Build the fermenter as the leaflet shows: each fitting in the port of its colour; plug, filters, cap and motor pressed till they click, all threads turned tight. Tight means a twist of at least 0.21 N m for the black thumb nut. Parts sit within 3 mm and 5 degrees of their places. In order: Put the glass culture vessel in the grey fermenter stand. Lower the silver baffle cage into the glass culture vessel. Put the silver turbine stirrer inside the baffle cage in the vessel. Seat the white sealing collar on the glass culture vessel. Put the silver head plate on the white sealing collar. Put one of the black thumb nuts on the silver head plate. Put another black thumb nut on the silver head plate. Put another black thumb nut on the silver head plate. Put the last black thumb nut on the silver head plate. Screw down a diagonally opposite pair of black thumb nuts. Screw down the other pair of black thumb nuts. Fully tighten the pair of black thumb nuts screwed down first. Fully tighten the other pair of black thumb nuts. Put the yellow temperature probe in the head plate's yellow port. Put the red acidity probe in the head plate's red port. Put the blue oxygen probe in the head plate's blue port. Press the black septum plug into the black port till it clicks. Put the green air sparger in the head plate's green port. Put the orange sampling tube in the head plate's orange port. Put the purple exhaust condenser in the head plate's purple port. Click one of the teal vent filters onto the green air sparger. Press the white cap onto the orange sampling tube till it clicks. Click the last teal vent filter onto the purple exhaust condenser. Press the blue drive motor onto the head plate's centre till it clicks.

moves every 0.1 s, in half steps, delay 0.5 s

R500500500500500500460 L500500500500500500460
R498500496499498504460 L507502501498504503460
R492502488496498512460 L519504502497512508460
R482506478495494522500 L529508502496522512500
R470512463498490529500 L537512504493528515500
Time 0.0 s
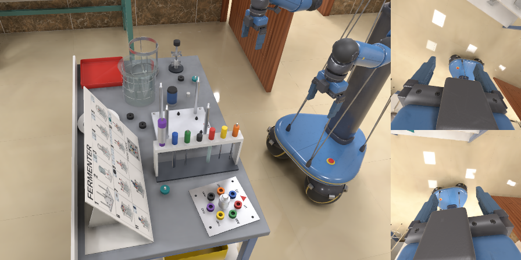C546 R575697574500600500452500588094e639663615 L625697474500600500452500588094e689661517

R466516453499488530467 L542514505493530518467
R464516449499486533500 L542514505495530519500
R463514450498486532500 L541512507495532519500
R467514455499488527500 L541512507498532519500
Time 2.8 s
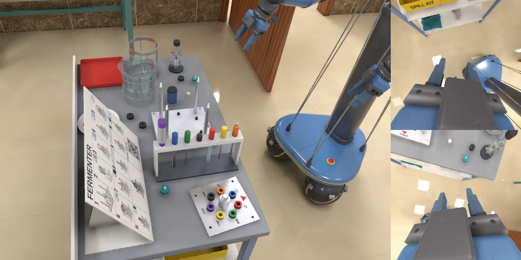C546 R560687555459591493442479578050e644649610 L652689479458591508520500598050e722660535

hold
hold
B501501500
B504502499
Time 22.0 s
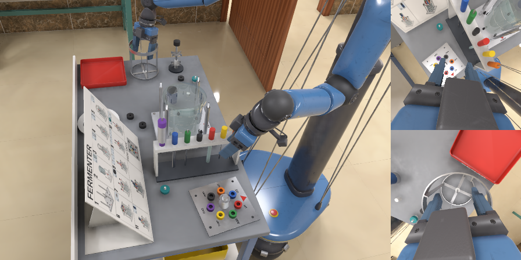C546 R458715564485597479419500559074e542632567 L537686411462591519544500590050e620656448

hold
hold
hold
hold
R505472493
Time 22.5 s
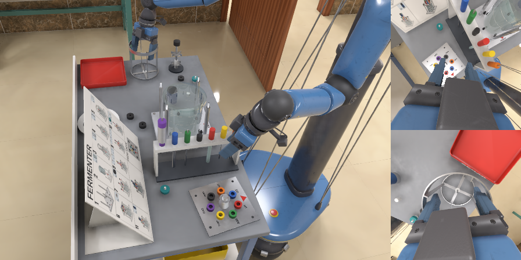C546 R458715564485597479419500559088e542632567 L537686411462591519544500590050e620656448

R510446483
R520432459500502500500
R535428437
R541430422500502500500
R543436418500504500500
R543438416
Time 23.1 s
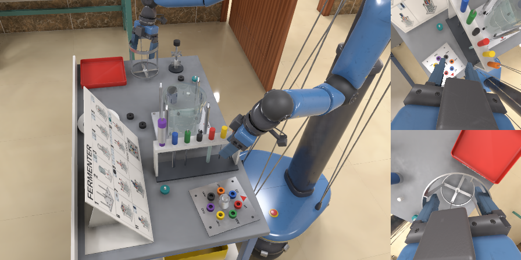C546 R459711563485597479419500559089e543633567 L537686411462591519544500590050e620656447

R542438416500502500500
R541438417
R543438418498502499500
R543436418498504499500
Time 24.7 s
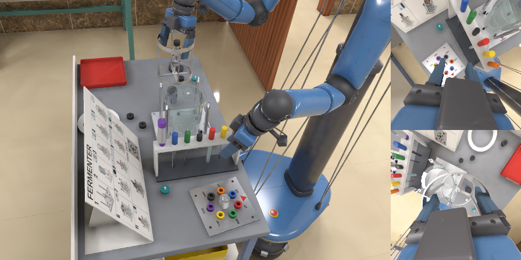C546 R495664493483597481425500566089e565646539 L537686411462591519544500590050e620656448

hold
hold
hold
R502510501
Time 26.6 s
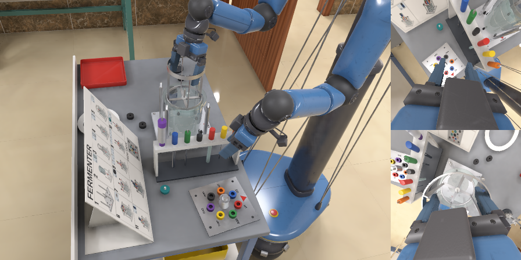C546 R504677477483597481426500567089e572647535 L537686411462591519544500590050e620656447

R502560501
R500542500
R502526501
R502512501
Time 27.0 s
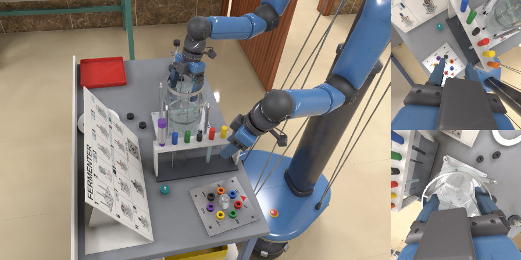C546 R503695477483597481426500567089e575649537 L537686411462591519544500590050e620656448

hold
hold
R502502501500500500490
R500502500500500500490
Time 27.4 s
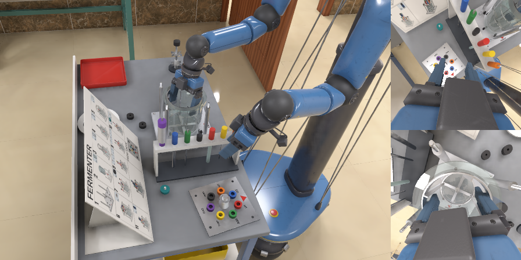C546 R503711477483597481426500567089e576649538 L537686411462591519544500590050e620656448

R500502500500500500490
hold
hold
R500500500500500500495
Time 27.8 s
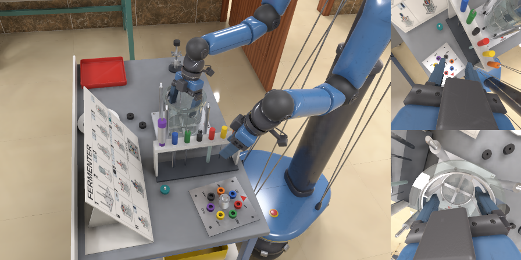C546 R504711477483597481426500567089e576649538 L537686411462591519544500590050e620656448

hold
hold
hold
hold
hold
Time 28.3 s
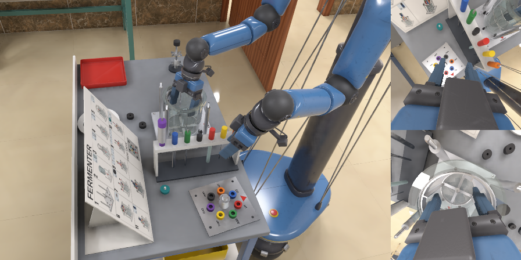C546 R503712477483597481426500567079e576649538 L537686411462591519544500590050e620656448

hold
R504474506500500500474
R509448510
R513430515
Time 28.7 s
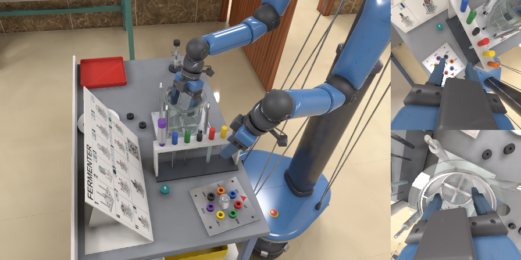C546 R504712477483597481426500567074e576649538 L537686411462591519544500590050e620656447

R514420522
R506430536500504500500
R498450554498510499500
R493468576497514501500
R492482593499516502500
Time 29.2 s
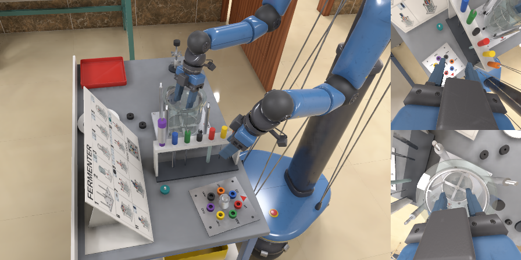C546 R505702479483597481426500567048e578650539 L537686411462591519544500590050e620656447

R492494602499518502500
R490500603498518504500
R490506603498518504500
R490510601498518504500
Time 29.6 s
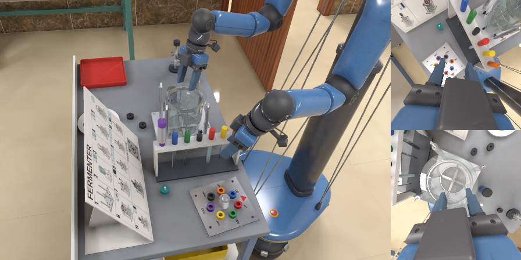C546 R505690491481596481431501572048e581652545 L537686411462591519544500590050e620656447

R490512601498518504500
R490512601498518504500
R490514601500518504500
R490514603500518504500
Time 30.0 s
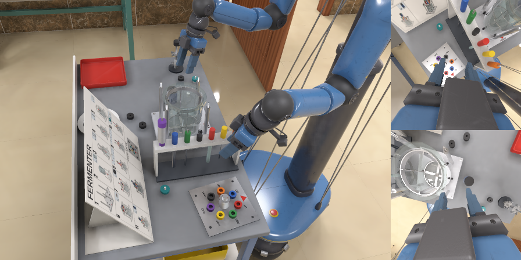C546 R503689513477596482441501581048e588655553 L537686411462591519544500590050e620656448

R490512601499518502500
R490512601499518502500
R490514601500518504500
R489512598500516504500
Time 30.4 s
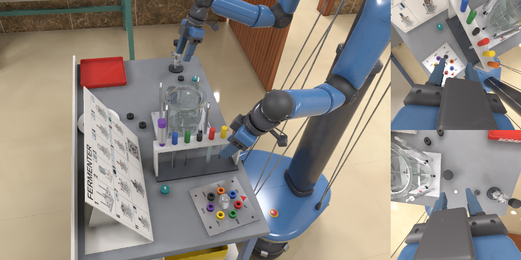C546 R501692536471594484452501588048e594656558 L537686411462591519544500590050e620656447

R490510592500516504500
R491510579501514503500
R493508560501510503500
R495504541502508501500
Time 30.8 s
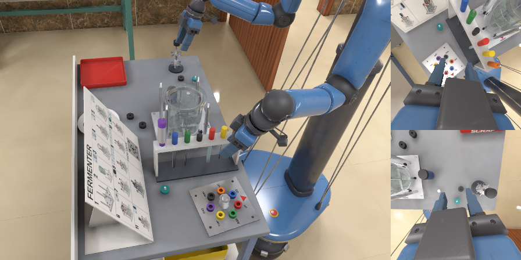C546 R499694555468594486463501593048e596656560 L537686411462591519544500590050e620656447

R497502521502504501500
R500500504
hold
hold
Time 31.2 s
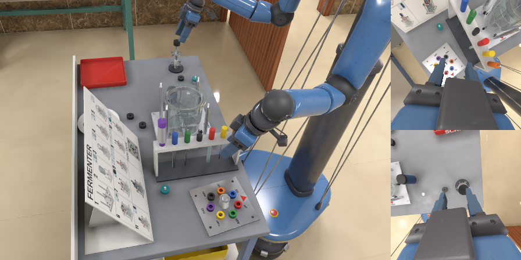C546 R497697576464593489474501597048e595656562 L537686411462591519544500590050e620656447

R496518498500502500500
R491538496
R487546494
R485546495
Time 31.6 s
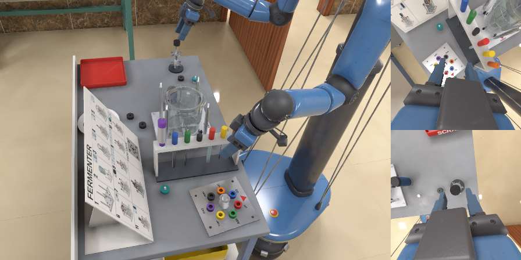C546 R497697578464593491476500597048e594656562 L537686411462591519544500590050e620656448

R486536496
R491524496
R496510498
R500502500
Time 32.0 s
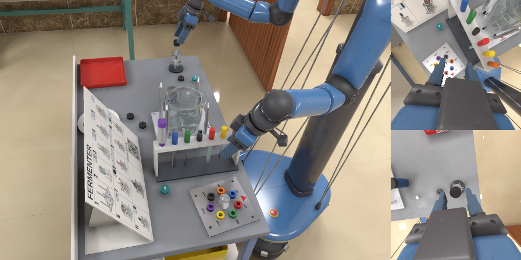C546 R495704577464593491477500597048e594656562 L537686411462591519544500590050e620656447

hold
hold
R500500500500500500460
R500500500500500500460
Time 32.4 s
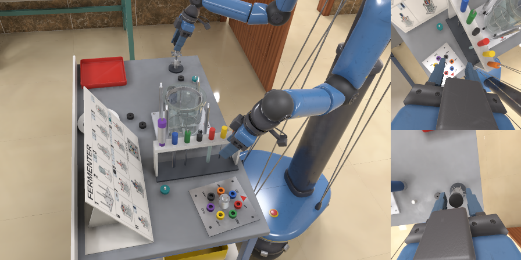C546 R493710577464593491477500597048e592656562 L537686411462591519544500590050e620656448

R500498500500500500460
hold
R500500500500500500460
R500500500500500500469
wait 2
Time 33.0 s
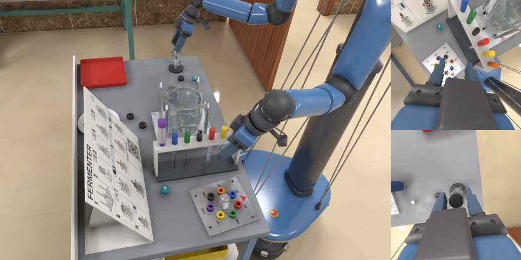C546 R493710577463593491477500597046e592656562 L537686411462591519544500590050e620656447

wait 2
R500472500
R501444498
R503430479
R504430456
R507438431
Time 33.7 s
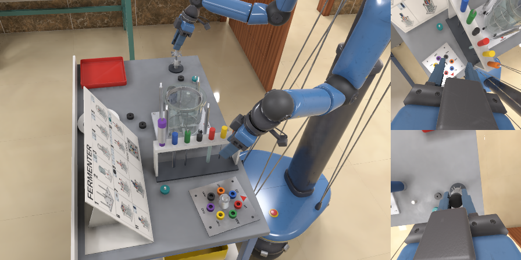C546 R493710577464593491477500597030e592656562 L537686411462591519544500590050e620656448

R509446410
R511454400500500500500
R510458397
R510458399
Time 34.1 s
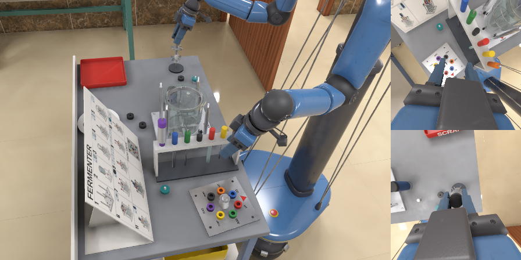C546 R493700575463593491477500597030e592656562 L537686411462591519544500590050e620656448

R510458399
R510458397
R510458397
R510458399
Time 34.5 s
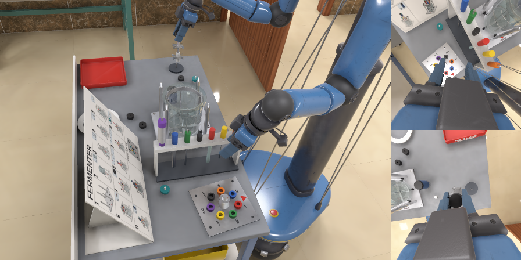C546 R496687554463593492477499597030e593656559 L537686411462591519544500590050e620656447

R510458399
R510458397
R510460397
R510466397
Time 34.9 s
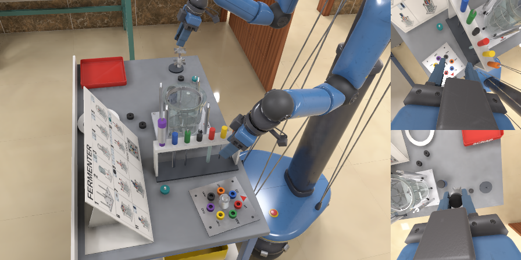C546 R498679534463593492477499597030e591655556 L537686411462591519544500590050e620656448

R511472396
R511480400
R510494408
R507522435
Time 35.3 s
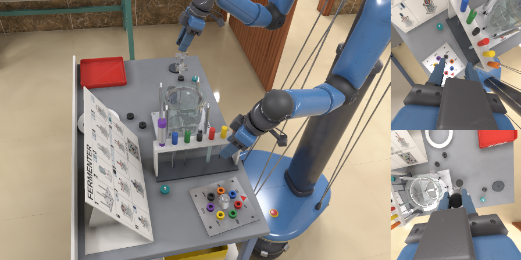C546 R500670512463593492477499597030e584654549 L537686411462591519544500590050e620656448

R505548463
R502576486
R501596498
R501600503
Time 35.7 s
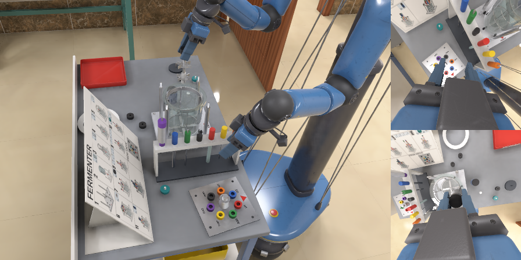C546 R502664486463593492477499597030e576649535 L537686411462591519544500590050e620656448

R501590503
R501568503
R501548503
R501524503
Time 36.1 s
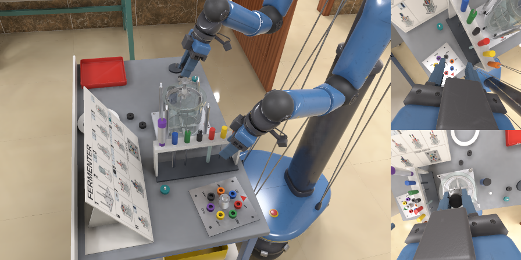C546 R503677478464593492477500597030e579650536 L537686411462591519544500590050e620656447

hold
hold
hold
R502510501
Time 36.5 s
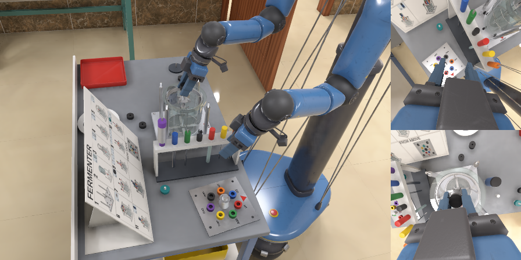C546 R503694479463593492477500597030e582651538 L537686411462591519544500590050e620656448

R503520499499500497500
R503520499
R500514500
R502508501
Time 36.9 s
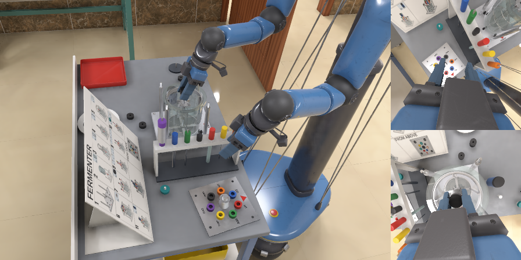C546 R503696479463593491477500597030e582651539 L537686411462591519544500590050e620656447

hold
hold
hold
R500512500
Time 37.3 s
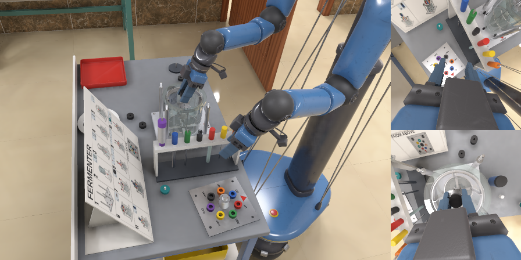C546 R503700479464593491477501597030e582651539 L537686411462591519544500590050e620656447

R500524500
R499524502
R499516502
R500508500
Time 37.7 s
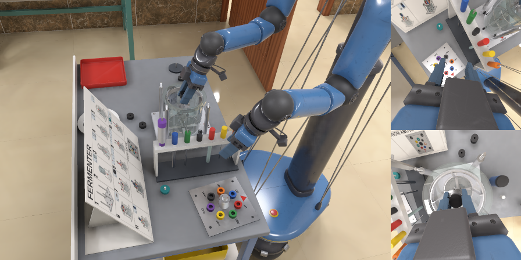C546 R504701479464593491477501597030e582652539 L537686411462591519544500590050e620656447

hold
hold
hold
R500502500500500500513
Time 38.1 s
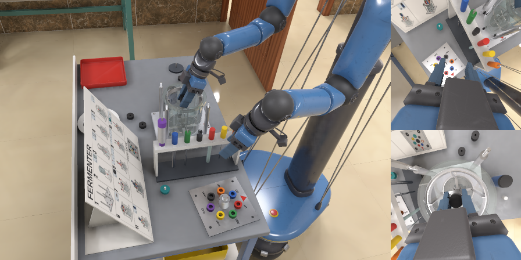C546 R503706479465593491477501597030e582652539 L537686411462591519544500590050e620656447

hold
hold
hold
hold
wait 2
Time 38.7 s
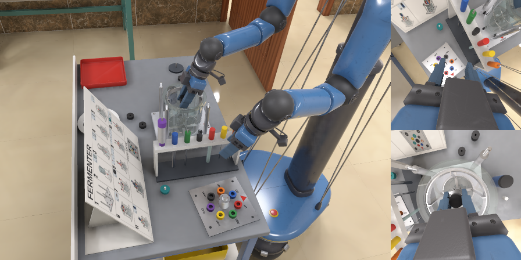C546 R503706479464593491477500597030e582652539 L537686411462591519544500590050e620656448

hold
hold
hold
hold
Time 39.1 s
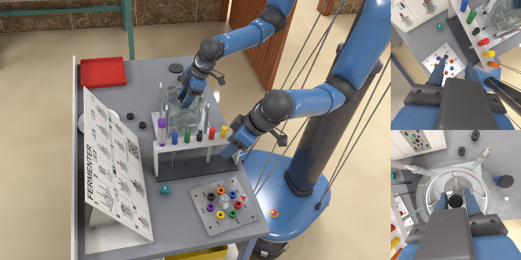C546 R503706479464593491477501597043e582652539 L537686411462591519544500590050e620656448

R510476502 L489498506500508500500
R519450506 L475498511500518500500
R518438508501498498500 L463498514500526500500
R509438510501492498500 L455496517500530500500
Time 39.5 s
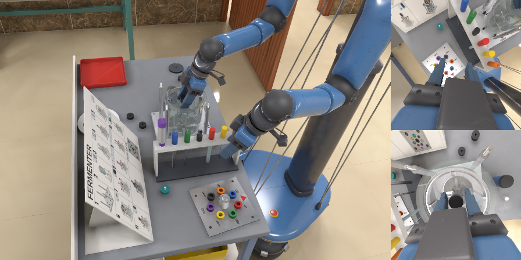C546 R503706479464593491477501597043e582652539 L537686411462591519544500590050e620656447

R480450522502484496500 L454496519500530500500
R451466537503474493500 L460498515500526500500
R430478545504468491500 L468498512500520500500
R422488553504466491500 L479498508500514500500
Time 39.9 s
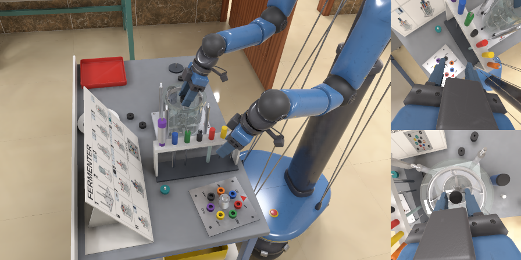C546 R506699480464593491477501597043e584652541 L534686413464591522552500585050e616655445

R418494556503466493500 L491498505
R420502557505466493500
R423512556507466494500
R423524556507464494500
